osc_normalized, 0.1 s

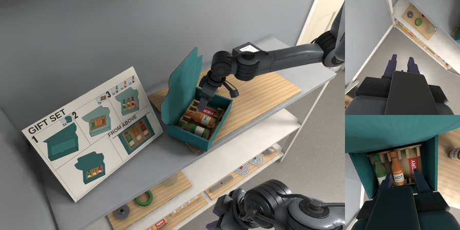R 393 -86 114, 21 0 -98, -1 -100 0, 58. L 177 360 197, 37 0 -93, 0 -100 0, 32. Base. Camera 163 609 841, 32 -59 -74, -88 -47 -1

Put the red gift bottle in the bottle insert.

[-0.010, -0.072, 0.112, 0.005, -0.105, 0.000, -0.23, 0.000, 0.000, 0.000, 0.000, 0.000, 0.000, 0.31, 0.000, 0.000, 0.000]
